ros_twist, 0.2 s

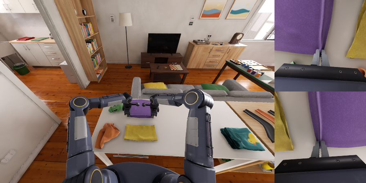R 547 -108 867, 0 0 -100, 100 1 0, 6. L 547 111 867, 0 0 -100, -100 -1 0, 5. Base. Camera 57 5 1595, 75 4 -66, 5 -100 0

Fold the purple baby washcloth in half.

right_twist: {linear: {x: -0.031, y: -0.002, z: 0.064}, angular: {x: 0.00, y: 0.00, z: 0.00}}
right_gripper: {position: 0.007}
left_twist: {linear: {x: -0.031, y: -0.004, z: 0.064}, angular: {x: 0.00, y: 0.00, z: 0.00}}
left_gripper: {position: 0.006}
cmd_vel: {linear: {x: 0.000, y: 0.000}, angular: {z: 0.00}}
